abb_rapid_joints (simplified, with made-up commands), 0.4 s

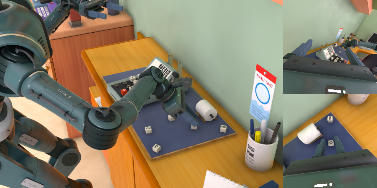R joints 64 54 -77 105 -147 76 79, 563 -301 808, 61 -25 -75, -38 -93 0, 30. L joints 6 44 9 138 -101 48 -6, 426 172 1039, 68 -73 -7, -73 -68 7, 110. Torso joints 300. Base. Camera 127 -1144 1524, 25 80 -55, 95 -32 -4
T_ROB_R: MoveAbsJ [63.7,53.7,-76.8,105.3,-147.4,75.8,79.3], v10, fine, tool0;
T_ROB_R: g_MoveTo 30.1;
T_ROB_L: MoveAbsJ [6.2,43.9,9.0,138.2,-101.4,47.5,-6.3], v10, fine, tool0;
T_ROB_L: g_MoveTo 110.0;
Set_torso [299.6];
Set_base [0.0,0.0,0.0];

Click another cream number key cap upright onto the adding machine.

T_ROB_R: MoveAbsJ [63.3,53.1,-79.3,104.0,-148.9,73.7,81.1], v50, fine, tool0;
Set_base [-0.1,0.0,0.0];
